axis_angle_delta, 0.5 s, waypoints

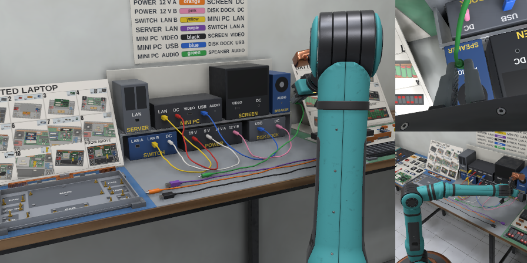R 719 -439 159, 82 -6 -56, 8 100 0, 10. Camera -426 499 415, 88 -42 -24, -44 -90 -4

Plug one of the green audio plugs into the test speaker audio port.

position: 4.3 -0.3 -1.4; rotation: 0.00 -0.13 0.99 1.3; gripper: 0.0
